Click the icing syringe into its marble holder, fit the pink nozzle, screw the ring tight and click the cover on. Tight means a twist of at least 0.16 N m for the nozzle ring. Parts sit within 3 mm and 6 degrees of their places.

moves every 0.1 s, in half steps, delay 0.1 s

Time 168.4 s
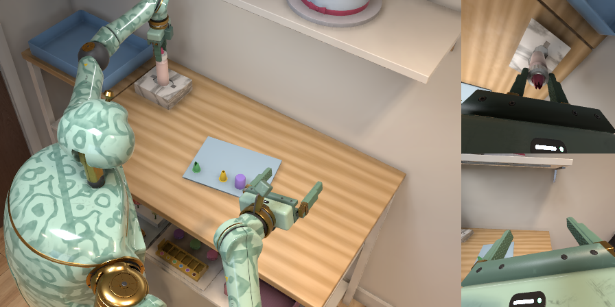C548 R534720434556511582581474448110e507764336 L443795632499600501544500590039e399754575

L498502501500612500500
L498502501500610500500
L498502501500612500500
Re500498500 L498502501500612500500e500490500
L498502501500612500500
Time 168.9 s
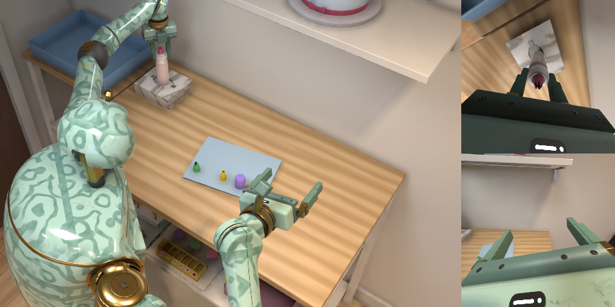C548 R534720434556511582581474448110e507764336 L443795632500600501599500511039e399753575

L498502501500610500500
L498502501500610500500
L498502501500612500500
L500502500500610500500
L500502500500610500500
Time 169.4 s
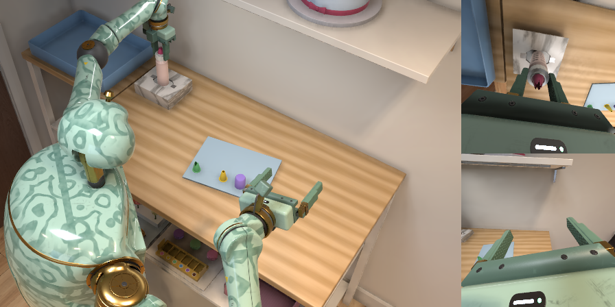C548 R534720434556511582581474448110e507764336 L443795632500600500564500423039e399752575

L498502501500612500500
L498502501500610500500
L498502501500610500500
L500502500500610500500
L500502500500610500500
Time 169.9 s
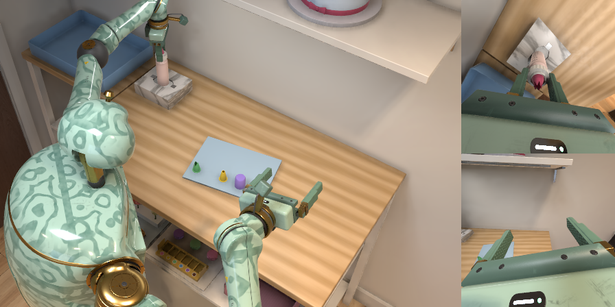C548 R534720434556511582581474448110e507764336 L443795632500600500470500405039e399751575

L500502500500610500500
L500502500500612500500
L500502500500612500500
Re501500502 L500502500500602500500e497492499
L500502500500566500500
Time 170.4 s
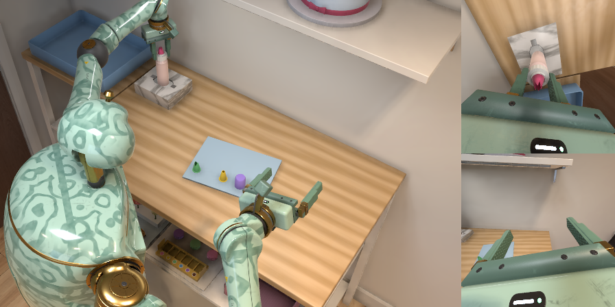C548 R534720434556511582581474448110e507764336 L443795632499600500404499471039e399750575

L500502500500526500500
hold
hold
L500502500500500500511
hold
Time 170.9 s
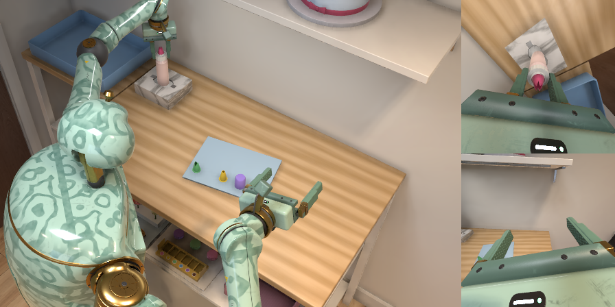C548 R534720434556511582581474448110e507764336 L443795632499600500402499482045e399750575

hold
hold
L497498499502492499500
L498498501500456500500
L500498500500418500500
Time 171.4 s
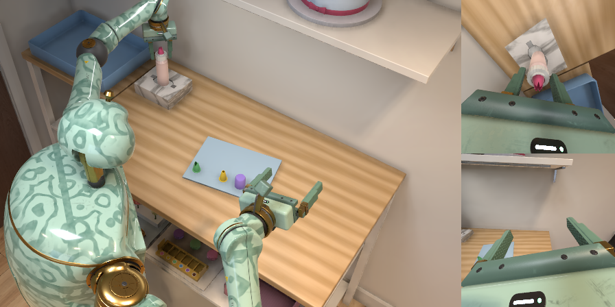C548 R534720434556511582581474448110e507764336 L443796632499600500405499470050e399750575

L500500500500396500500
L499500498500392500500
L497498499500390500500
L500498500500392500500
L500500500500392500500
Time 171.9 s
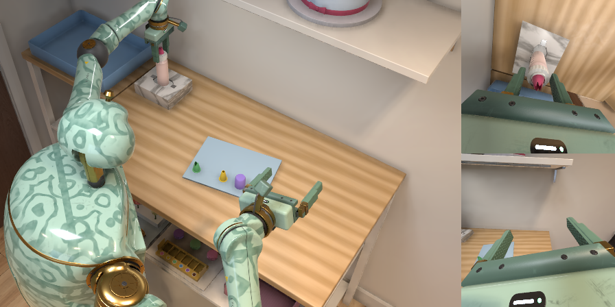C548 R534720434556511582581474448110e507764336 L443795632499600500470500405050e399751575

L499500498502392499500
L497500499502392499500
L498498501500392500500
L500498500500390500500
L502500499500392500500
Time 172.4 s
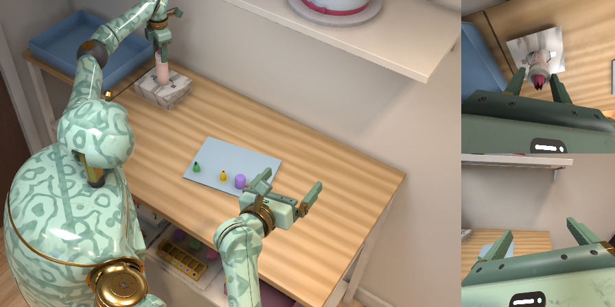C548 R534720434556511582581474448110e507764336 L443795632500600500562500422050e399752575

L499500498500392500500
L497498499500392500500
L498498501500390500500
L500500500500390500500e500496500
L500500500500392500500
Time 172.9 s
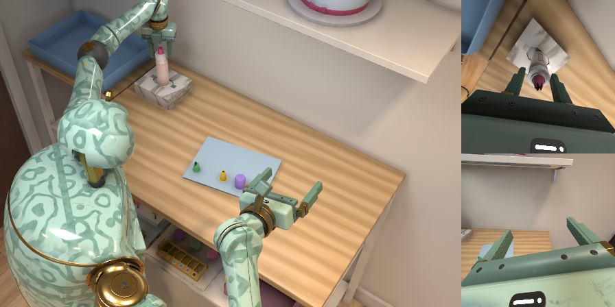C548 R534720434556511582581474448110e507764336 L443796632500600500600500509050e399753575

L499498498500392500500
L497500499500392500500
L500500500500392500500
L500498500500392500500
L499498498500392500500
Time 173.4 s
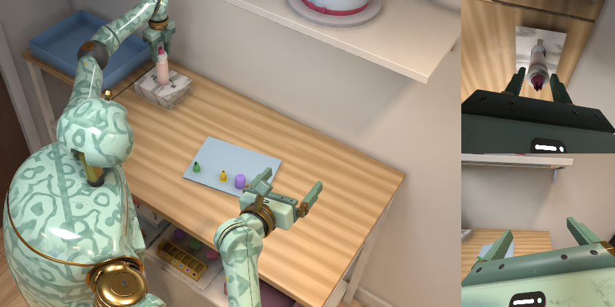C548 R534720434556511582581474448110e506763336 L443795632500600500539500592050e399753575

L499500498500392500500
L500500500500398500500
L500498500500434500500
hold
hold
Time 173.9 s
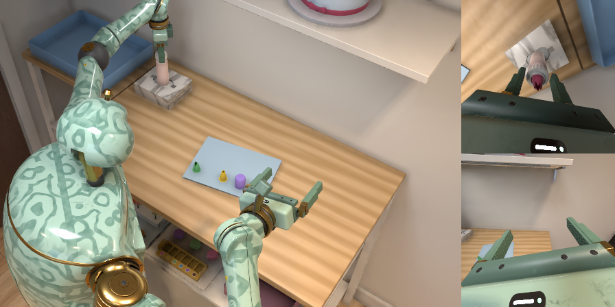C548 R534720434556511582581474448110e506763336 L443795632500600501482499598050e399754575

hold
L497500499500500500485
hold
hold
hold
L500500500500524500500
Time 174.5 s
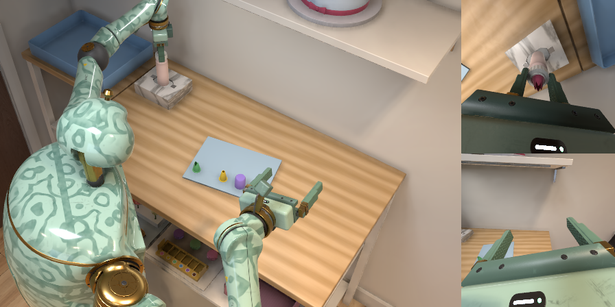C548 R534720434556511582581474448110e506763336 L443796632500600500482499598039e399754575

L500500500500566500500
L500500500500596500500
L500500500500606500500
L500500500500608500500
L500500500500608500500
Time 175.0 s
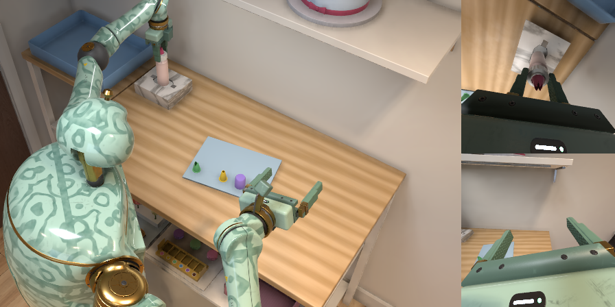C548 R534720434556511582581474448110e506763336 L443796632500600500565500576039e399754575

L500500500500608500500
L498500501500608500500
L498500501500610500500
L500500500500608500500
L499500498500608500500
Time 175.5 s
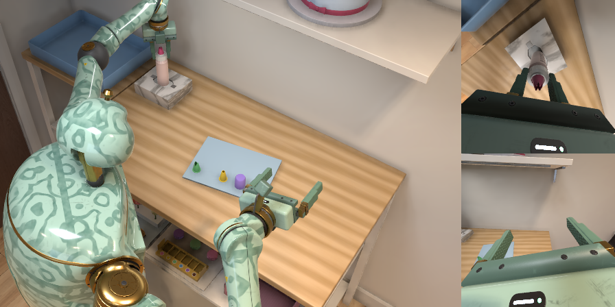C548 R534720434556511582581474448110e506763336 L443796632500600500599500489039e399753575

L499500498500608500500
L498500501500608500500
L498500501500610500500
L498500501500608500500
L500500500500608500500
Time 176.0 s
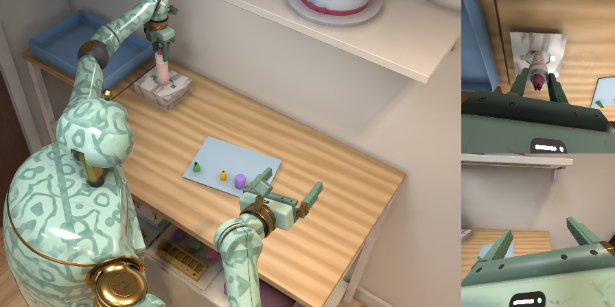C548 R534720434556511582581474448110e506763336 L443796632500600500546500411039e399753575

L500500500500608500500
Re501500502 L498500501500608500500e497490499
L498500501500608500500
L498500501500608500500
L498500501500608500500
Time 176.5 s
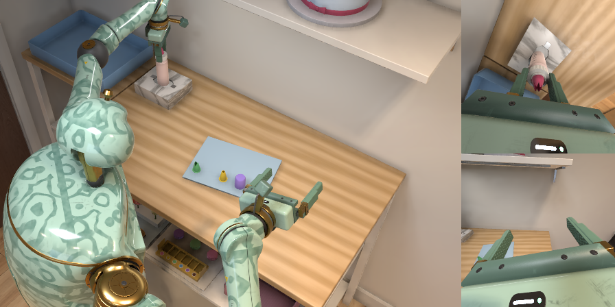C548 R534720434556511582581474448110e506764336 L443796632499600500452500412039e399751575

L498500501502608499500
L498500501500608500500
L498500501500610500500
L500500500500586500500
L500500500500544500500
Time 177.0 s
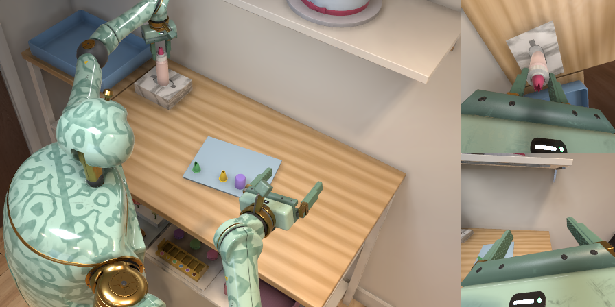C548 R534720434556511582581474448110e506764336 L443796632499600500403499476039e399751575

hold
hold
L498500501500500500511
hold
hold
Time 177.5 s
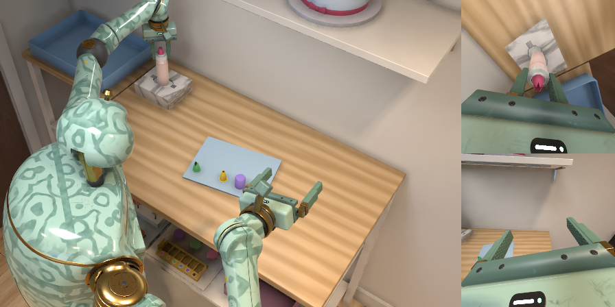C548 R534720434556511582581474448110e506764336 L443796632499600500402499481050e399751575

hold
L500498500500492500500
L500498500500456500500
L500498500500418500500
L499500498500398500500
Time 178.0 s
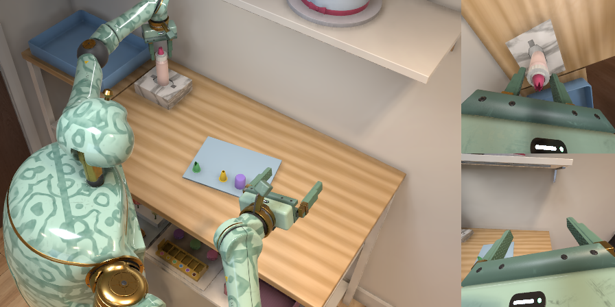C548 R534720434556511582581474448110e506764336 L443796632499600500412499453050e399751575

L499500498500394500500
L499498498500394500500
L500498500502392499500
L498500501502392499500
L498500501500392500500
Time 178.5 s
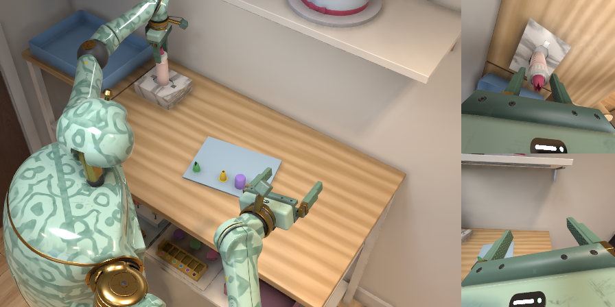C548 R534720434556511582581474448110e506764336 L443796632500600501489500401050e399752575

L499498498500394500500
L500498500500394500500
L500500500500394500500
L500500500500394500500
L499498498500394500500
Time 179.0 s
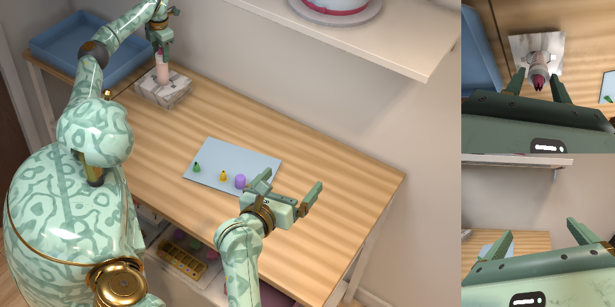C548 R534720434556511582581474448110e506764336 L443796632500600500575500434050e399753575

L499498498500392500500e496498500
L499498498500392500500
L498500501500394500500
L498500501500392500500
L500500500500392500500
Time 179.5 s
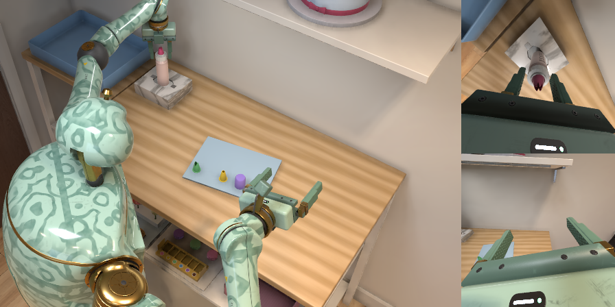C548 R534720434556511582581474448110e506763336 L443796632500600500597500525050e399754575

L499498498500394500500
L499498498500394500500
L500500500500394500500
L500500500500392500500
L499498498500392500500
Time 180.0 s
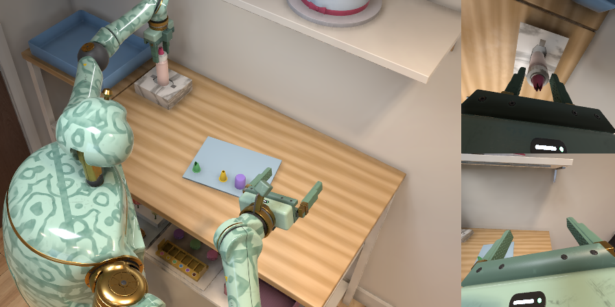C548 R534720434556511582581474448110e506763336 L443796632500600500535500594050e399755575

L497498499500400500500
L497500499498436501500
L500500500
L500498500500496500500
L500498500
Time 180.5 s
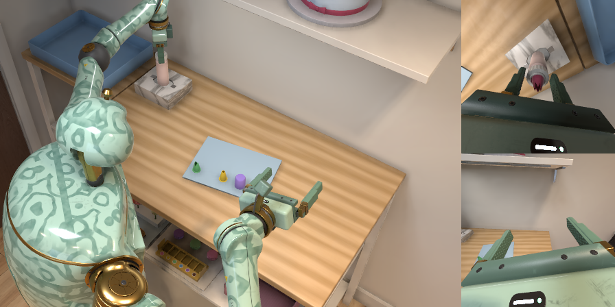C548 R534720434556511582581474448110e506763336 L443796632499600500487500599050e399755575

hold
L500500500500500500485
hold
hold
hold
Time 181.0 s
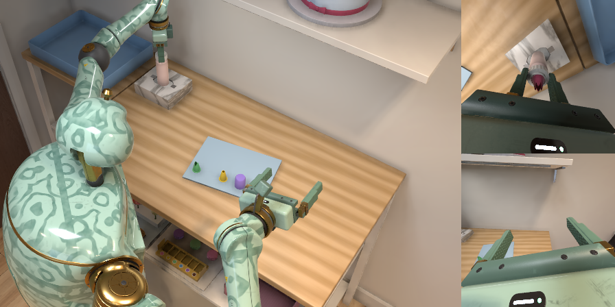C548 R534720434556511582581474448110e506763336 L443796632500600500487500599040e399755575

L498498501500508500500
L498500501500544500500
L498500501500582500500
L498500501500604500500
L500500500500608500500
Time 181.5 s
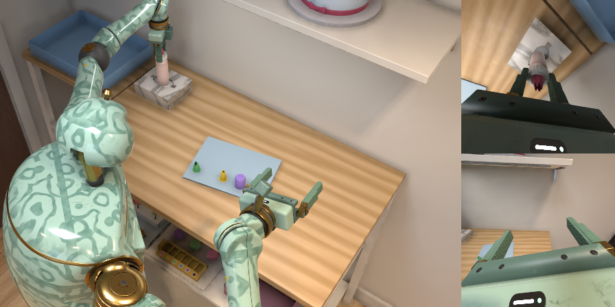C548 R534720434556511582581474448110e506763336 L443796632500600500545500590040e399755575

L500500500500608500500
L498500501500606500500
L498500501500606500500
L498500501500608500500
L498500501500608500500
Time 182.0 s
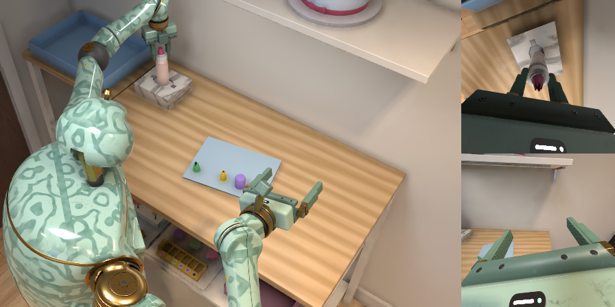C548 R534720434556511582581474448110e506763336 L443796632500600500599500514040e399754575

L498500501500606500500
L500500500500606500500
L500500500500608500500
L498500501500608500500
L498500501500608500500
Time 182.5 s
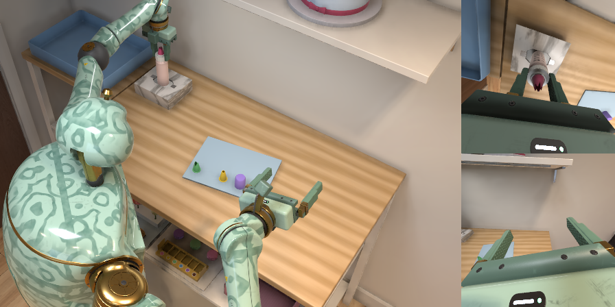C548 R534720434556511582581474448110e506763336 L443796632500600500575500433040e399754575

L498500501502608499500
L498500501502608499500
L498500501502608499500
L498500501501608502500
L500500500500606500500
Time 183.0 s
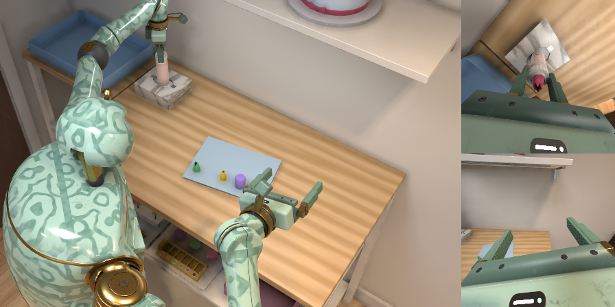C548 R534720434556511582581474448110e506763336 L443796632500600500487500401040e399753575

L500500500502606499500
L498500501502608499500
L498500501500608500500e498492501
L500500500500608500500
L500500500500600500500
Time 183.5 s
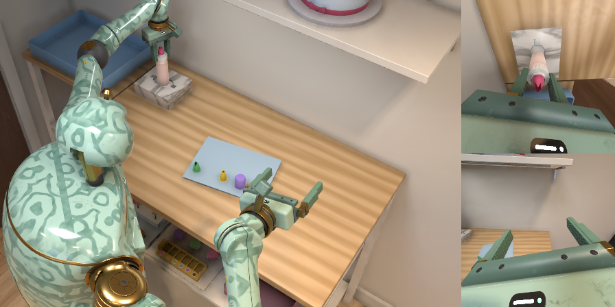C548 R534720434556510582581474448110e506763335 L443796632499600500407499463040e399752575

L500500500500562500500
L500498500500524500500
hold
hold
L500498500499500498511
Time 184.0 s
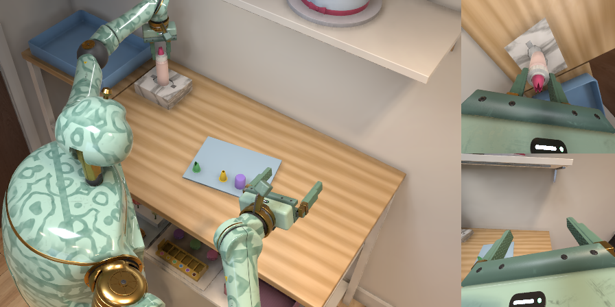C548 R534720434556511582581474448110e506763335 L443796632499600500402499481040e399752575

hold
hold
hold
L497500499500492500500
L497500499500454500500
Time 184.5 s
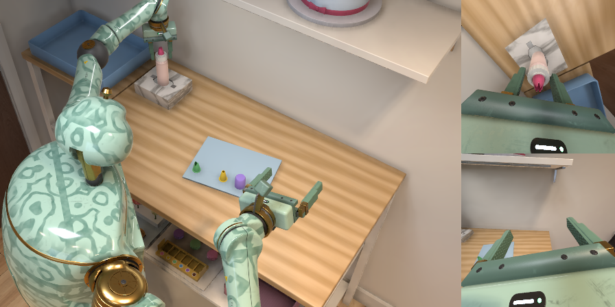C548 R534720434556511582581474448110e506763335 L443796632500600500403500476051e399752575

L498500501500414500500
L500500500500392500500
L500498500500388500500
L499498498500388500500
L499500498501388502500
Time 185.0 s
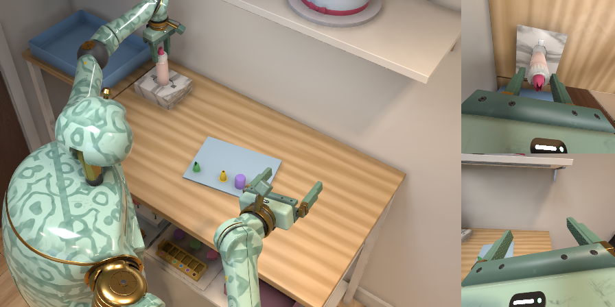C548 R534720434556511582581474448110e506763335 L443796632500600500455500411051e399753575

L500500500500386500500
L500498500500388500500
L498498501500388500500
L499500498500388500500
L499500498500386500500
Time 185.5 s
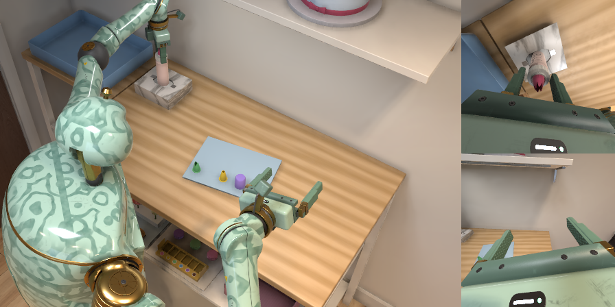C548 R534720434556511582581474448110e506763335 L443796632500600500561500421051e399754575

L498498501500388500500
L498498501500388500500
L500500500500386500500
L499500498500386500500
Re502500499 L499498498500388500500e500496500
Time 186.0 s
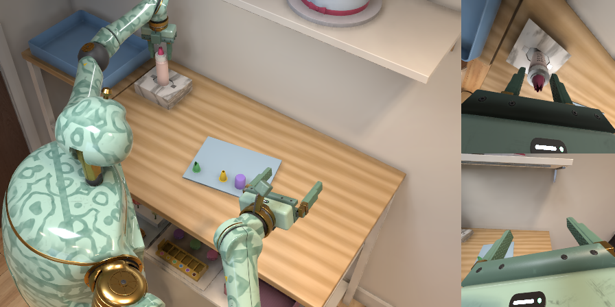C548 R534720434556511582581474448110e506763335 L443796632500600500599500511051e399755575

L499498498500388500500
L500498500500386500500
L498500501500388500500
L498500501500388500500
L499498498500386500500
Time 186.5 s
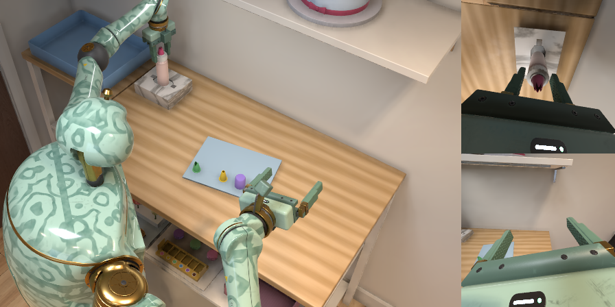C548 R534720434556511582581474448110e506763335 L443796632500600501543499590051e399755575

L499498498498394501500
L499500498498434501500
L500500500500474500500
hold
hold
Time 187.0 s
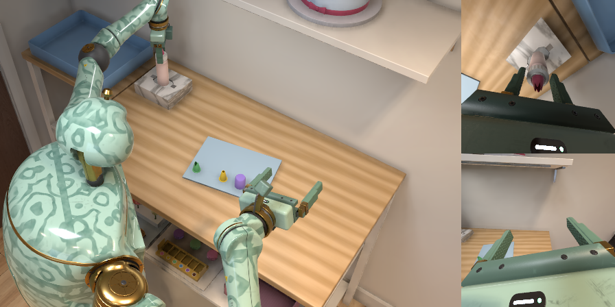C548 R534720434556511582581474448110e506763335 L443796632500600500503500600051e399755575

L500498500500502500485
hold
L499500498500500500500
L498500501
L498500501500508500500
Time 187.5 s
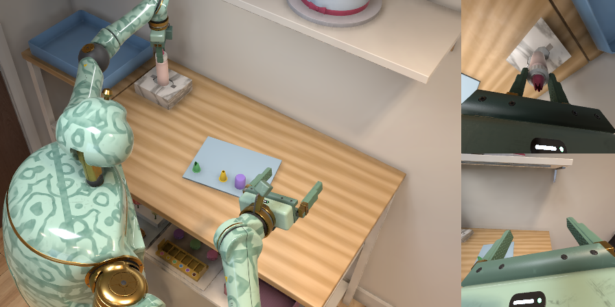C548 R534720434556511582581474448110e506763335 L443796632500600500504500600040e399755575

L498500501500544500500
L500500500500584500500
L500500500500604500500
L500500500500608500500
L498500501500608500500
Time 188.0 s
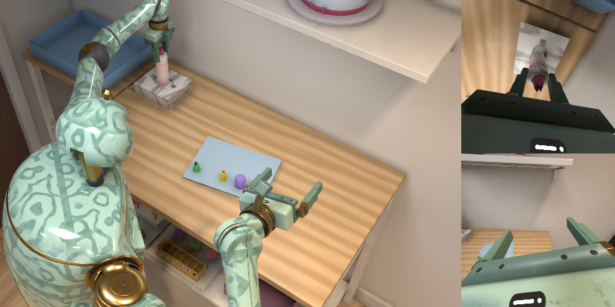C548 R534720434556511582581474448110e506763335 L443796632500600500574500567040e399755575

L498500501500608500500
L498500501500610500500
L498500501500610500500
L500500500500610500500
L500500500500608500500
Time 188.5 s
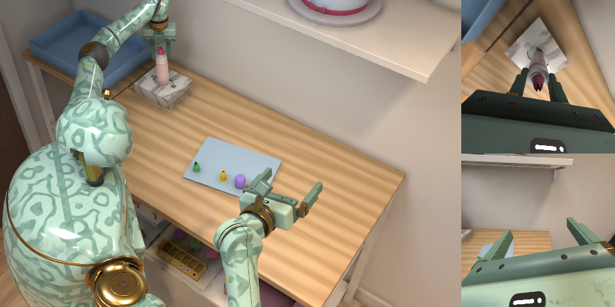C548 R534720434556511582581474448110e506763335 L443796632500600500599500485040e399754575

L500500500500608500500
L498500501500608500500
L498500501500610500500
L498500501500610500500
Re501500502 L498500501502610499500e496490500
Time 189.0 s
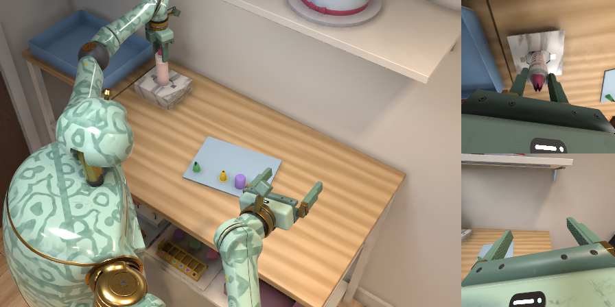C548 R534720434556511582581474448110e506763335 L443796632500600500533500406040e399754575

L498500501502610499500
L498500501500610500500
L498500501500608500500
L500500500502608499500
L500500500502610499500
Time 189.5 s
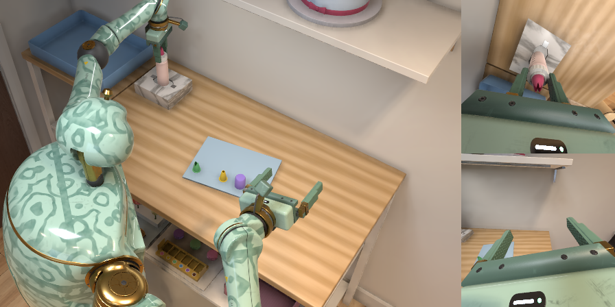C548 R534720434556511582581474448110e506763335 L443796632500600500449500414040e398752575

L498500501500610500500
L500500500500604500500
L500500500500570500500
L499500498500528500505
hold
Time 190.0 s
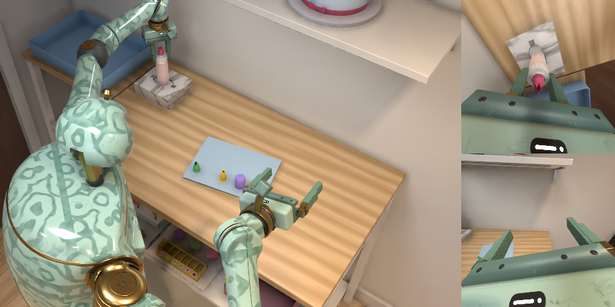C548 R534720434556511582581474448110e506763335 L443796632500600500406500466040e399752575

hold
hold
hold
L500500500500502500518
hold
hold
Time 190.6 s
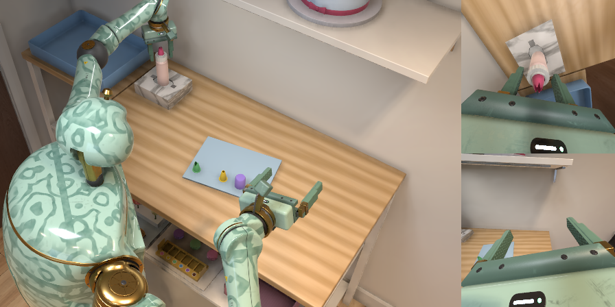C548 R534720434556511582581474448110e506763335 L443797632500600500406500467057e399752575

hold
hold
L499498498
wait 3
L500476500501494497500
L503450497499488494500
L509428485498482490500
